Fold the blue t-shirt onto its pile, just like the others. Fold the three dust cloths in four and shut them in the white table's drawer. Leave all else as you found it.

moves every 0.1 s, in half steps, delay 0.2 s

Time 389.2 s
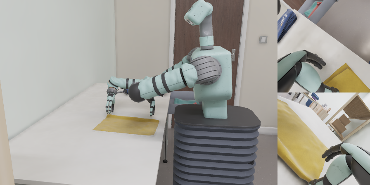C515 R457627630497597478480477405059t513504604i518575605m503575605e532588658 L519627617496597477484477404059t513497604i518425605m503425605e500572534

R523468512508526493500 L483454463508492499500
R523476510506530496500 L481460459506494500500e492504450
R523482510506532496500 L479464459506496500500e496508448
R525486510506532496500 L479466457506496500500
R527488512504532496500 L478468453506494500500
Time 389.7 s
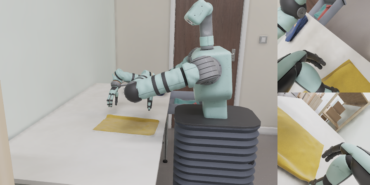C515 R461618634497599486458486410059t513504604i518575605m503575605e541591667 L515615609498599485491485402059t513497604i518425605m503425605e496570521

R529488510504532496500 L478468453506496500500
R529488510504532496500 L478468453506496498500
R529490510506532494500 L478468453506496500500
R529492508506532494500 L478470453504496500500
R529492508504534496500 L479474455504496500500
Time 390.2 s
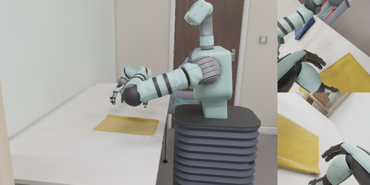C515 R468615638498600491432492427058t513504604i518575605m503575605e552593675 L509606597499600492495492400059t513497604i518425605m503425605e495568506

R531492506504534498500 L479480459504496500500
R530494504504532498500 L481482461
R530494504502532498500 L481484463502498498500
R530496502502534498500 L481486463
R530496500502534498500e520512499 L481488463502498500500
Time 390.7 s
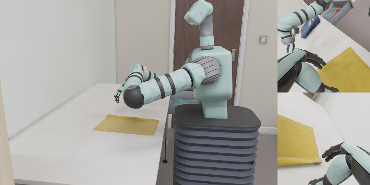C515 R476614640499600496412497453058t513504604i518575605m503575605e560594680 L502600585499600496499496400059t513497604i518425605m503425605e497566492

R530496498504532500500 L481490463504498500500
R530498498504532500500 L481488463e511488463
R528498498502530498500 L484488467502498500500e510486467
R524498498502526498500 L486490473
R518498499502518498500 L491494481
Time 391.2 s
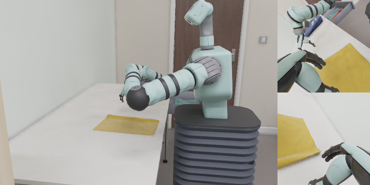C515 R483614641499600498402499480058t513504604i518575605m503575605e567597680 L497598576500600499500499400059t513497604i518425605m503425605e500564481

R510496497502510498500 L495494488
R506496500 L500496494
R502498500500500500500
hold
L502496500502498500500
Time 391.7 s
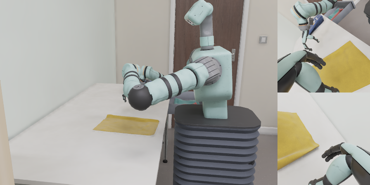C515 R488614641500600500400500498058t513504604i518575605m503575605e568598680 L494596571500600499501499400059t513497604i518425605m503425605e502563476

hold
L502498500500500500500
hold
R502496500
R502496498
hold
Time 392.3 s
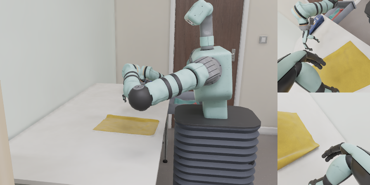C515 R488614641500600500400500498058t513504604i518575605m503575605e568598680 L494596571501600500502500400059t513497604i518425605m503425605e502563476

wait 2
L504496502
L506496506504502500500
L513494513510508499500e500500502
L520490523516512497500e498498504
L526484532522514494500e496502506
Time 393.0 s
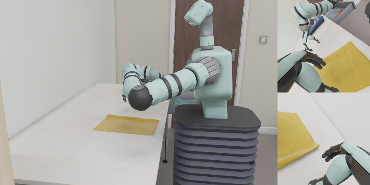C515 R488614640500600500400500498058t513504604i518575605m503575605e568598680 L495596572501600501501501400059t513497604i518425605m503425605e502563477

L533480542530516494500e497504510
L538472549535516491500e497504510
L542462555543514489500e499508510
L542454557549512486500e499512510
L536444557555506486500e497510512
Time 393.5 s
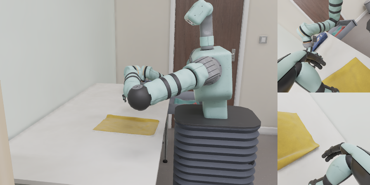C515 R488614640500600500400500498058t513504604i518575605m503575605e568598680 L502591583507597524488524404059t513497604i518425605m503425605e501563478

L526436556557498484500e497512512
L514432553559490480500e497514514
L495432546559478478500e499516516
L475438538553466478500e499516516
L454448529545456479500e497516518
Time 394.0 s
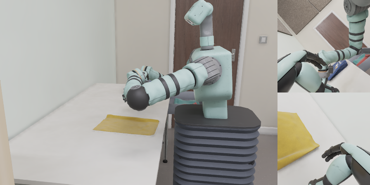C515 R488614640500600500400500498058t513504604i518575605m503575605e568598680 L510575600520571567493569428059t513497604i518425605m503425605e500564482

L431464519536444475500e497518520
L408486507522434470500e499518518
L397510494506432467500e499516518
L400534483492436467500e499514516
L412556474477440466500e499512516
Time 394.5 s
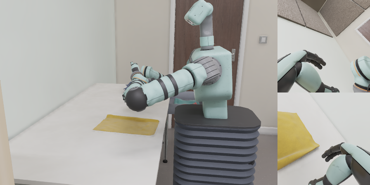C515 R488614640500600500400500498058t513504604i518575605m503575605e568598680 L493563608494540592535587465059t513497604i518425605m503425605e499567486

L429572465465446464500e499508514
L451582460457454465500e499508514
L471588456451464466500e497508514
L491588455447474466500e497506514
L507580453445482468500e497506514
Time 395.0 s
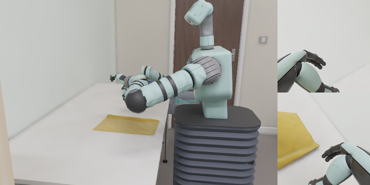C515 R488614640500600500400500498058t513504604i518575605m503575605e568598680 L470581599467565568575562477059t513497604i518425605m503425605e499570490

L519568454448490470500e499504514
L525558458452496473500e499502512
L529546462458502475500e499502510
L530536466464504479500e499502508
L524526472471506482500e497502508
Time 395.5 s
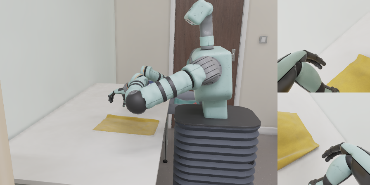C515 R488614640500600500400500498058t513504604i518575605m503575605e568598680 L472603586483595525592524468059t513497604i518425605m503425605e499572493

L519516481479506486500e499500508
L515508487485504491500e498500506
L509502491
L506500496498500498500
hold
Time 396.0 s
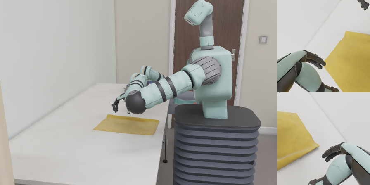C515 R488614640500600500400500498058t513504604i518575605m503575605e568598680 L478611579499600501592501461059t513497604i518425605m503425605e499572494

hold
R501500490500502500500 L502502502
R503504480 L502508502
R501508466500504500500 L502518504
R501514454 L502526506
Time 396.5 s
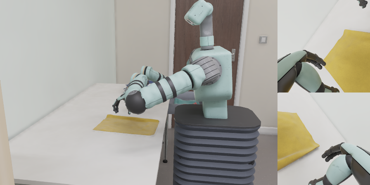C515 R488614640500600500400500499058t513504604i518575605m503575605e567598679 L479611579500600500592500461059t513497604i518425605m503425605e499572494

R502518446500504500500 L502532504
R502522444500506500500 L504534504
R502528446500506500500 L504538506
R502534452500504500500 L504540506500500500500
R503540464 L502540506
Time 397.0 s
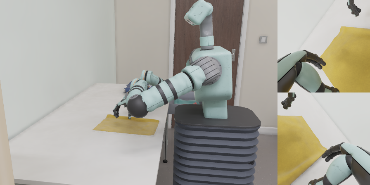C515 R488619627500600500400500503058t513504604i518575605m503575605e564604671 L479620580500600500592500461059t513497604i518425605m503425605e500577496

R504544478 L502538504
R503534488 L502530500
R503522492 L502516500
R502514496 L502510500
R502510498 L502510500
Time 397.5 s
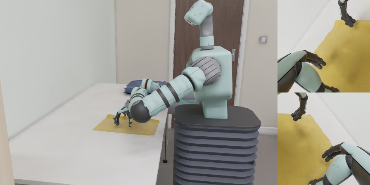C515 R488630619501600500400501505058t513504604i518575605m503575605e565608665 L479631581500600500592500461059t513497604i518425605m503425605e503583497

R502512500 L502512500
R502514500 L502512500
R502512500 L502512500
R502510500 L502510500
hold
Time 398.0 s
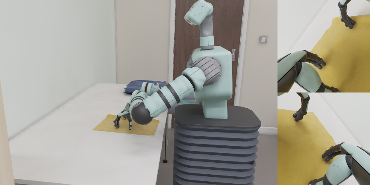C515 R488635618501600500400501505058t513504604i518575605m503575605e566609665 L479635582500600500592500461059t513497604i518425605m503425605e504585498

R502500500
hold
hold
R502500500500502500500m500500501
Rt500505500i500495500m500495501 L502498498t500494500i500504500m500505500
R502500500500500500500t500506500i500494500 Li500505500
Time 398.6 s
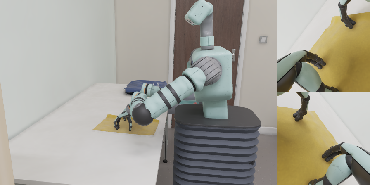C515 R488636618500600500400500505059t513504604i518575605m503575605e567609665 L479636582500600500592500461059t513497604i518425605m503425605e505586498

Rm500495500 Lt500494500i500505500m500505500
Rt500505500i500495500m500495500 Lt500495500i500505500m500505500
Rt500505500i500495500m500495500 Lt500495500i500505500m500505500
Ri500495500m500495500 Li500505500m500505500
Rt500504500i500495500m500495500 Lt500496500i500505500m500505500
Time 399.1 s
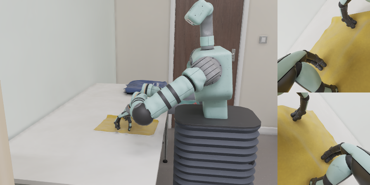C515 R488636619500600500400500505049t513509604i518569605m503571605e567609665 L479636582500600500592500461048t513491604i518431605m503430605e505586498

Rt500504500i500495500m500495500 Lt500496500i500505500m500505500
Rt500504500i500495500m500495500 Lt500496500i500505500m500505500
Rt500504500i500495500m500495500 Lt500496500i500505500m500504500
Rt500504500i500495500m500496500 Lt500496500i500505500m500504500
Rt500504500i500495500m500496500 Lt500496500i499506500m500504500
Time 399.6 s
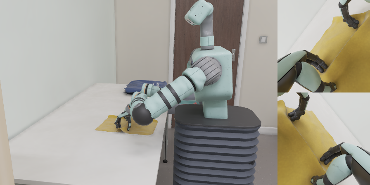C515 R488636618500600500400500505037t512513604i518562605m504564605e567609665 L479636582500600500592500461035t513485604i518437605m503438605e505586498

Rt500504500i500495500m500496500 Lt500496500i499506500m500504500
R502500500t500505500i500495500m500496500 Lt499496500i500506500m500504500
Rt500505500i499495500m500496500 Lt499496500i500507499m500504500
Rt500505500i499494500m500496500 Lt500496500i500507499m500504500
Rt500505500i500494500m500496500 Lt500496500i500506500m500504500
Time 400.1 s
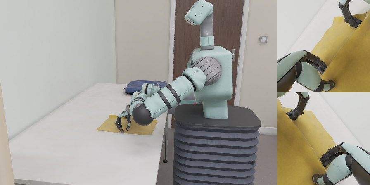C515 R488636618500600499400500505026t512518604i518557606m504558605e567609665 L479636582500600500592500461024t513480604i518444606m504444605e505586498

Rt500505500i500494500m500496500 Lt500495500i500504500m500504500
Rt500505500i500494500m500496500 Lt500495500i500505500m500504500
Rt500505500i500493500m500496500 Lt500495500i500506500m500505500
Rt500505500i500493499m500495500 Lt500495500i500506500m500505500
Rt500506500i500492498m500495500 Lt500494500i499507499m500505500
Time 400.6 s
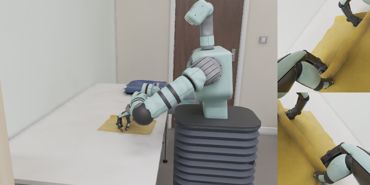C515 R488636618500600499400500505013t512525605i518549606m504552605e567609665 L480636582500600500592500461011t513474605i518452606m504450605e505586498

Rt500506500i500492498m500495500 Lt500493500i499508498m500506500
Ri499498499m500495500 Lt500492499m500506500
Rt500502499m500495500 Lt500491499m500506499
Rm500494500 Lt500492498m500504499
Rm500494499 Lt502476490i498516493m501507496
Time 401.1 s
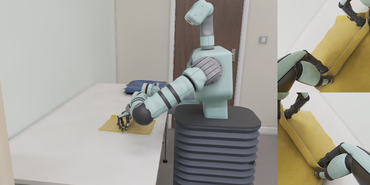C515 R489636618500600499400500505003t512529606i519543606m504545606e567609665 L480636582500600500592500461002t513471606i518457606m503456606e505586498

Rt501509497i500495498m500498498 Lt505462479i496525486m501513492
Rt502526490i499485493m500495496 Lt506456471i496530481m501515490
Rt505538480i497477487m501490493
Rt506543474i497473483m501486492
hold
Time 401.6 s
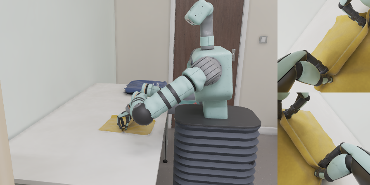C515 R488636618500600499400500505000t513528605i517540605m503542605e567609665 L480636582500600500592500461000t513469606i518458606m504458606e505586498

hold
Ri496473482m501486491
Ri496472482
R500498500 L500498498
R500490500 L500492498
R500478500 L500480498
R502462500 L502462498e488478499
R502452500 L504450498
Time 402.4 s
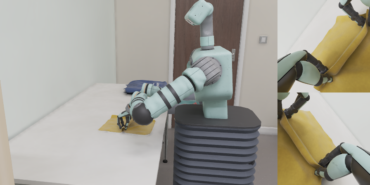C515 R488635618500600500400500506000t513529605i518541605m503543605e567609665 L479635582500600500592500461000t513469605i518457606m504458606e505586497

R502448500 L502448498
R502448498 L500448498
R500448498 L500448496
R500448498 L500446496
R498448496 L500446494
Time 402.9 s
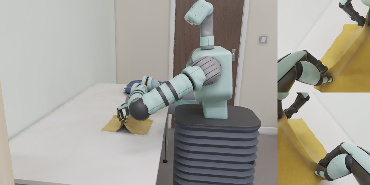C515 R488624618500600499400500506000t513529605i518541605m503543605e563608663 L479623581500600500592500461000t513469605i518457606m504458606e501580497

R498446494 L499448492
R497446492e463486491 L497448490
R495448490500498500500 L497448488500498500500
R493450486 L497450484
R493452482 L495450482
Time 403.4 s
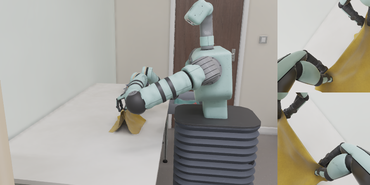C515 R487609617500600499400500506000t513529605i518541605m503543605e555606660 L479609580500600500592500461000t513469605i518457606m504458606e498572496

R490454479502498500500 L492454477500498500500
R490458473 L494458470
R489462465500496500500 L491462465498496500500
R487466461e455466491 L491468461498496500500
R485472459500496500500e454456503 L491472459500496500500
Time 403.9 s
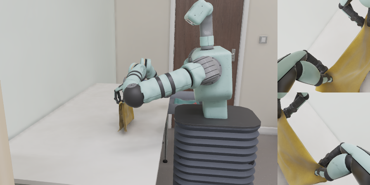C515 R484597612500600500400500504000t513529605i518541605m503543605e543601655 L477597574500600501593500462000t513469605i518457606m504458606e497564491

R485476459500496500500e458454503 L491476457500496500500
R487478459500496500500e462460497 L491478457500496500500
R489480463498496500500 L491482463
R492486475 L494486472498498500500
R497490484500498500500 L499490484
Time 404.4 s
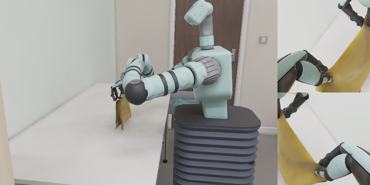C515 R480590600500600500400500500000t513529605i518541605m503543605e531590653 L473590563500600500594500466000t513469605i518457606m504458606e499558481

L502494494
hold
hold
hold
hold
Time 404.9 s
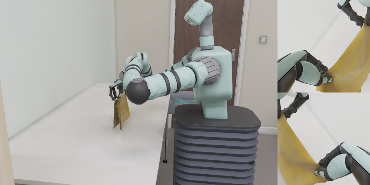C515 R478588596500600500400500499000t513529605i518541605m503543605e528588650 L473588558500600500594500467000t513469605i518457606m504458606e500557477

Lt506457472
hold
hold
hold
hold
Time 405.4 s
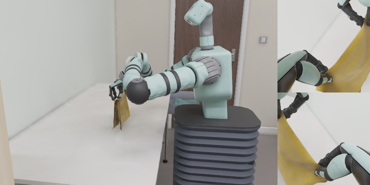C515 R478588596500600500400500499000t513529605i518541605m503543605e528588650 L472588558500600500594500467000t513469605i518457606m504458606e500557477

hold
hold
B500500498
B500499494
B501497488
